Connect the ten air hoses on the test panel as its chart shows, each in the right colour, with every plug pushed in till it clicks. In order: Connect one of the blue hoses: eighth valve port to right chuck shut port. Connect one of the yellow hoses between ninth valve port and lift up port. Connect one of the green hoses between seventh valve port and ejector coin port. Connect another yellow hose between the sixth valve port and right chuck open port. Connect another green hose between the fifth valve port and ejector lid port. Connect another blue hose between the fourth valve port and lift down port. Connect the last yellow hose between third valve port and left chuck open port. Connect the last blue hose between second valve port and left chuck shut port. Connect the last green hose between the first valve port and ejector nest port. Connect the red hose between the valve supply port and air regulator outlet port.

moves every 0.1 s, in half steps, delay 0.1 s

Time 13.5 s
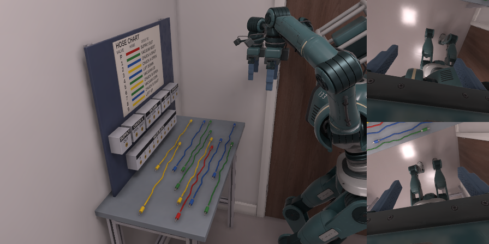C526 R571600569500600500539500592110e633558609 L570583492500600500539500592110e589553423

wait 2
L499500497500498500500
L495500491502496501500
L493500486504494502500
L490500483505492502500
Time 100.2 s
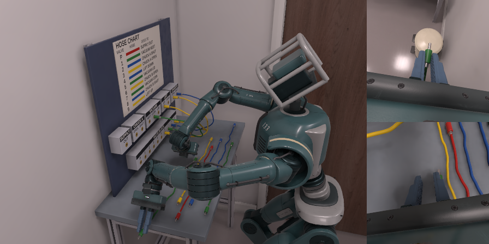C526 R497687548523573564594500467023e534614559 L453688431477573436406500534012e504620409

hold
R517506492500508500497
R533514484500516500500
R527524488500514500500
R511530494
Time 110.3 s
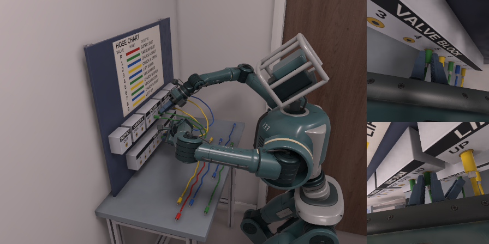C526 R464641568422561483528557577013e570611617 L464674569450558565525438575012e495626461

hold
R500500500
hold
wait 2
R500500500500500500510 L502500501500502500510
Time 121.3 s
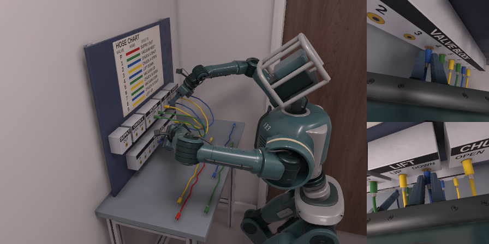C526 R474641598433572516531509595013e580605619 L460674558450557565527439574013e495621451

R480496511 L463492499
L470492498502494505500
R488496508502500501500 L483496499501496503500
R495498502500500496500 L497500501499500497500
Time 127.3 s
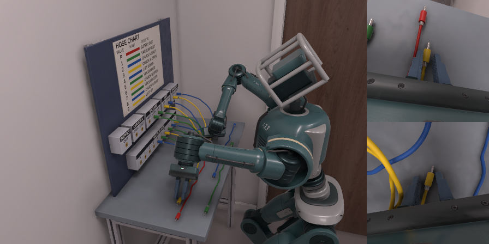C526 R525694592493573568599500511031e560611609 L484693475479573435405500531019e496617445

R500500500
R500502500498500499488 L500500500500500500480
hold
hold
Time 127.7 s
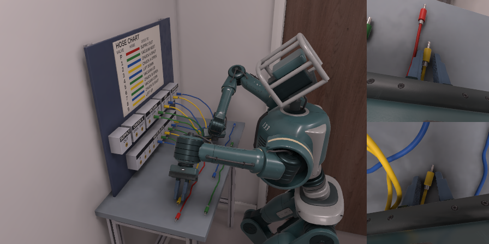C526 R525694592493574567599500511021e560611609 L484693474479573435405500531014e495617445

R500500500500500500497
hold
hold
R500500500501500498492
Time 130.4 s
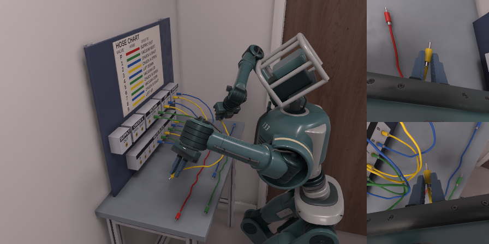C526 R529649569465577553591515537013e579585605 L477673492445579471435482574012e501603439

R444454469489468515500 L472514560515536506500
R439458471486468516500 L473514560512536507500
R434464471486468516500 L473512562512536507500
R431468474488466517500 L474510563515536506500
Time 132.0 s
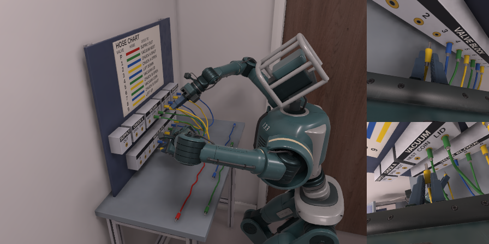C526 R477629553422560483528557577013e573603615 L466673545448562558527447580012e496615442

R501500498
hold
hold
hold
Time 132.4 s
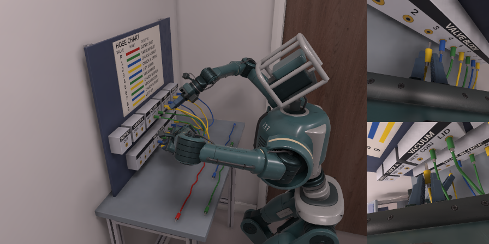C526 R477629553422560483528558577013e573603615 L466673545448561559528447580012e496615442

hold
hold
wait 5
L490504498498502499500
L479506497
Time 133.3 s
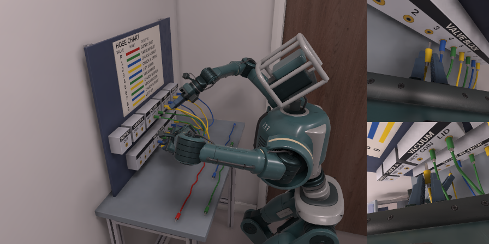C526 R477629553422560483528558577013e573603615 L466673545449562559529447580012e496615442

L473504501
L475502507501500498500
L476500509
L474500508502500501500
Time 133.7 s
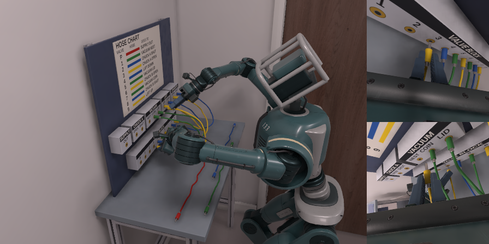C526 R477629553422560484528558577013e573603615 L460674546449562560528447580012e496615444

L473498506500498504500
L468496503501496507500
L466494503501494507500
L462492501503494508500
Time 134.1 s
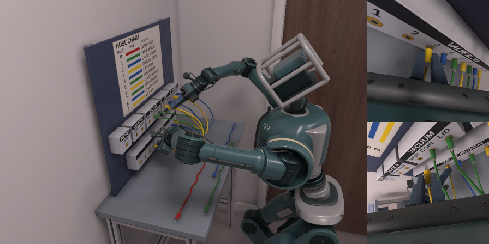C526 R477629553422560484528558577013e573603615 L457674547448561560529447580013e496616445

L468492499
L470492500
L483496499501498503500
L496500500498500499500
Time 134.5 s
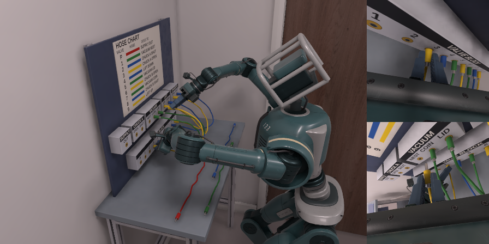C526 R477629553422560483528558577013e573603615 L457674547449562560529447579012e496616445

L499500502498500499500
hold
hold
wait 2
L497500501500500500510
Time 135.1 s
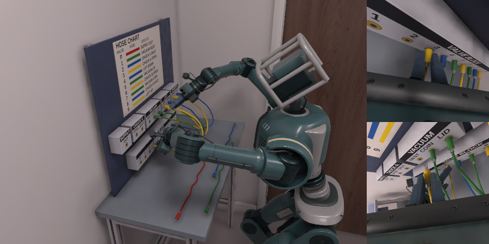C526 R477629553422560483528558577013e573603615 L457674547449562559529447580012e496616445

hold
hold
hold
R498500495 L501498498
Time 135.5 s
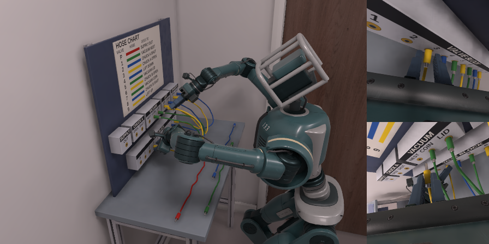C526 R477629553422560483528558577013e573603615 L457674547449562559529447580022e496616445

R489502467 L503486488
R478502436 L502472475
R470504415 L496472455e510474457
R466506409 L486480437e512480444
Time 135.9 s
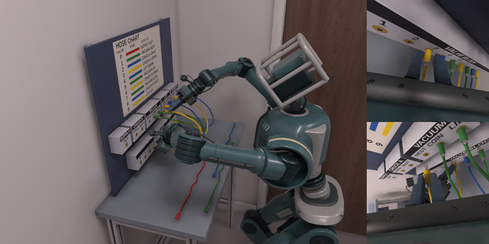C526 R473630541422560484528557577013e565601607 L457669542449562559529447580022e497612440

R464508408 L477490422e515488432
R462510407 L470494410
R461514411 L465500401
R461516420 L464504399
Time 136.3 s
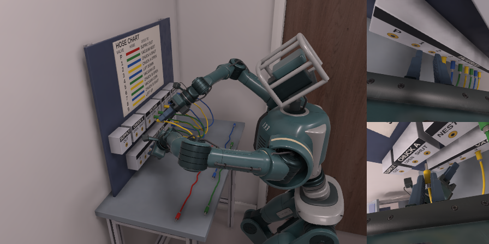C526 R464632522422560484528557577013e552599591 L451668524449562560529447580022e501611423

R462520433 L463506401e526520422
R462524446e470510445 L465508406e525526428
R465530465e476514461 L467510416e523534438
R470530484e482518477 L472508431e519530452
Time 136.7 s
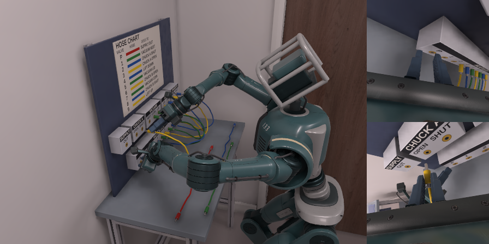C526 R456637510422560484528557577013e544601579 L443669504449562560529447579022e506616408

R482522496e489514491 L483504460
R494508499e496504498
L500500500
hold
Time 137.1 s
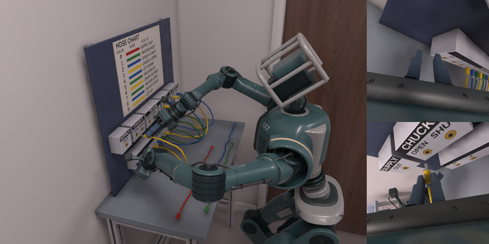C526 R454640510422560484528557577013e543603578 L441670499449562560529447580022e507618405

R500500500
hold
hold
L502500501
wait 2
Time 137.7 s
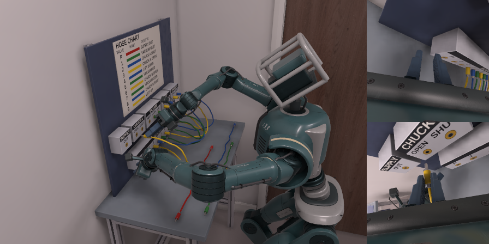C526 R454640510422560484528557577013e543603578 L441670499449562560529447580022e507618405

hold
R494502508499496502500
R488506517
R481506518500496500500
R477502512
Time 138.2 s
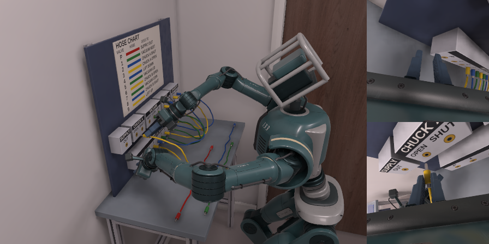C526 R452641513422559482526558578013e543604580 L441670499449562560529447580022e507618405

R476500509
R477500507499500502500
R479500508
R475500511501502503500
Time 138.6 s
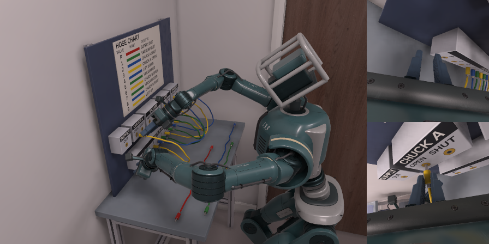C526 R448641514422559481525558578013e542606579 L441670499449562560529447580022e507618405

R470498518502504505500
R471496520501504507500
R467496525501506507500
R470496524501506507500
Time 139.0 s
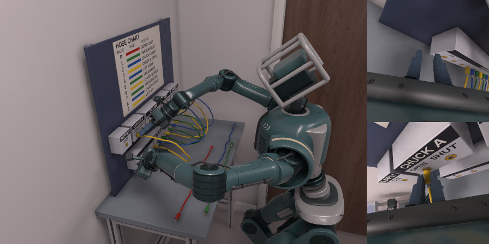C526 R445641515421559481524558578013e541607579 L441670499449562560529447580022e507618405

R469496526503508508500
R472496525
R481498513501504503500
R490500502498500499500
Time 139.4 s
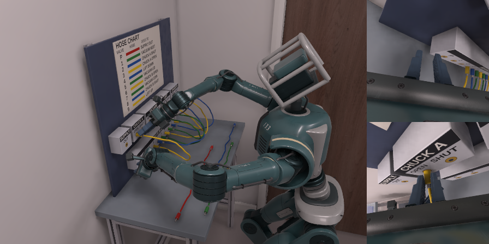C526 R445641515421559481524557578013e541607579 L441669499449562560529447580022e507618405

R493500501498500499500
hold
hold
R498502499500500500500
hold
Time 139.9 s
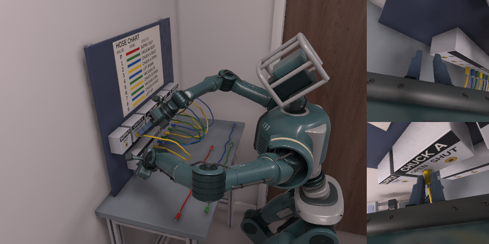C526 R445641515422559481525558578013e541607579 L441670499449562560529447580022e507618405

hold
hold
R500500500
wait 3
R500500500500500500510
hold
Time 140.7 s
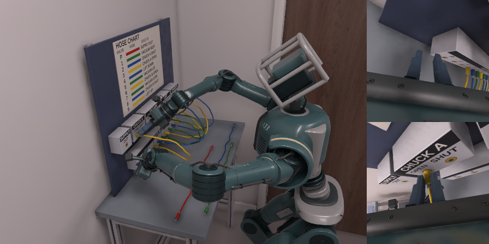C526 R445641515422559481525558578013e541607579 L441670499449562560529447580022e507618405

hold
hold
hold
R502492505 L507498488498496499500
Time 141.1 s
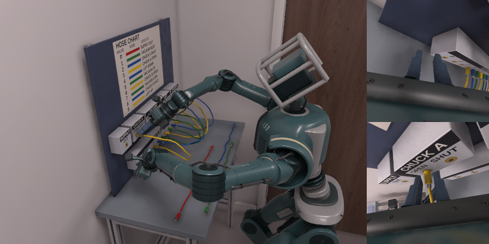C526 R445641515422559481525558578023e541607579 L441670499449562560529447580022e507618405

R508478512 L517496470496490498500
R520464509 L526494455495486498500
R533454499 L531494450495484498500
R546456500501504498500 L535492450493482497500
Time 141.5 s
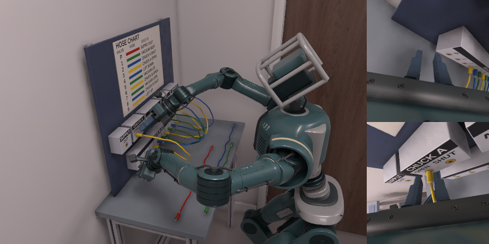C526 R449634516422559481525558578023e544603581 L446669491445565553521449584022e512618398

R555468513502508496500 L539488452493480497500
R566480533502514495500 L542486455491478496500
R574490550503518493500 L545488458491476496500
R582500562506522492500 L548488464491474496500e519486487
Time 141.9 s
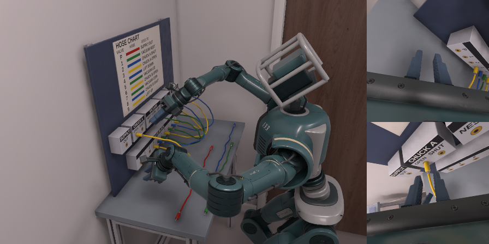C526 R463629522422562489534556576023e551596588 L455667481439569540506454589022e518619391

R583508569507526490500 L550488470490472493500e511482496
R584514576506528487500 L552488477490472493500e502482505
R586520582506530487500 L552490481489470495500
R586524582506534485500e550480535 L553494488489470495500
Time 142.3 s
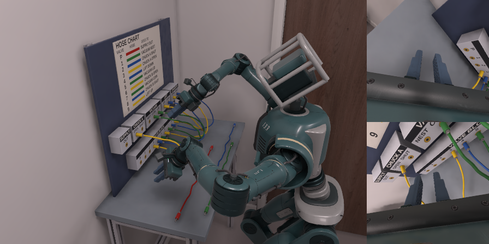C526 R484632540428569509555549568023e562592597 L467664475435574519482462591022e519615391

R586526584506536485500e548482530 L554498496487470494500
R583526585507536484500e546488529 L554502502488470493500
R582528586507536484500e544494530 L553504508488470493500
R582530586507536484500e542498529 L555508513489470495500
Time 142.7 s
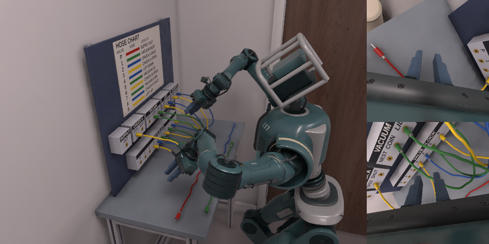C526 R502637557441575529575539554023e572589604 L479664475437578498461471587022e514607401

R582534586507538484500e541502531 L557512519489470495500
R582536586507538484500e539508530 L559518524489470495500
R580536586508536486500e541512531 L560522527489470495500
R578538587506536485500e541516531 L561524531490472493500
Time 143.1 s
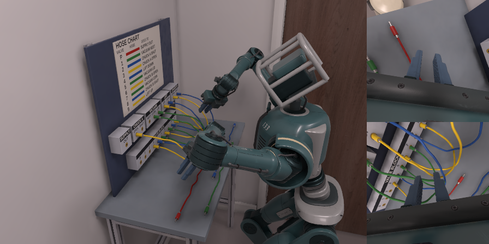C526 R518643573456578545589529536023e582591611 L490668479441578480444478580022e506599422

R576540586507538484500 L559524535490472493500
R573544587507538484500 L559526539490472493500
R571546586506536485500 L558528543489474495500
R570548585506534485500 L557526545491474496500e497506610
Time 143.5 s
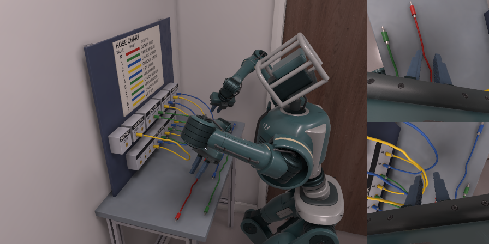C526 R533652591478579557598518512023e590597619 L503673487450578463428487568022e502599446

R568552584506534485500 L556526547492474494500e513494609
R564554583506532485500 L552526547492476494500e519496600
R562556582507530488500 L547526547491476496500e515512590
R559560579507528490500 L543524547493476495500e512526577
